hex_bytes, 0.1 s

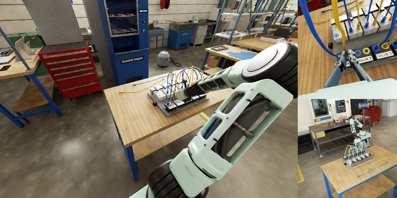R 186 549 653, -28 78 56, 89 -1 45, 9. Base. Head -29 40. Camera 659, 0 64 77, 100 0 0

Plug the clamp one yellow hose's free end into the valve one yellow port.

7E980081D800800800FFF800800800800800
